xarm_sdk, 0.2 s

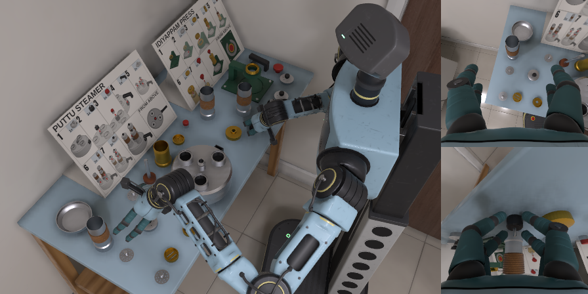R 341 -236 788, 32 -40 -86, 77 63 0, 23, tips 19 -20 131, 19 19 131, -19 20 131, -19 -20 131. L 555 322 1011, 58 -2 -82, -4 -100 0, 112, tips 19 66 131, 19 -66 131, -19 -66 131, -19 66 131. Base. Camera 186 820 2022, 16 -59 -79, -96 -26 0
right.set_servo_cartesian([341.0, -236.4, 788.3, -180.0, 30.9, 129.4])
right.set_gripper_position(177)
right.move_thumb(18.7, -20.0, 130.9)
right.move_index(18.6, 19.4, 131.1)
right.move_middle(-18.6, 19.8, 130.6)
right.move_ring(-18.6, -19.6, 130.8)
left.set_servo_cartesian([554.7, 322.0, 1011.3, -180.0, -35.4, -2.1])
left.set_gripper_position(850)
left.move_thumb(18.6, 66.1, 131.1)
left.move_index(18.6, -66.1, 131.0)
left.move_middle(-18.6, -66.1, 131.0)
left.move_ring(-18.6, 66.0, 131.1)
base.move(0.0, 0.0, 0.0)

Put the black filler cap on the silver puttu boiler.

right.set_servo_cartesian([342.1, -236.7, 791.0, -180.4, 29.9, 129.2])
right.set_gripper_position(284)
right.move_thumb(18.7, -31.3, 131.0)
right.move_index(18.6, 30.9, 131.1)
right.move_middle(-18.6, 31.3, 130.6)
right.move_ring(-18.6, -31.1, 130.8)
left.set_servo_cartesian([554.8, 322.0, 1011.3, -179.9, -35.4, -2.1])
left.move_thumb(18.6, 66.1, 131.0)
left.move_index(18.6, -66.2, 131.0)
left.move_middle(-18.6, -66.2, 131.0)
left.move_ring(-18.6, 66.2, 131.0)
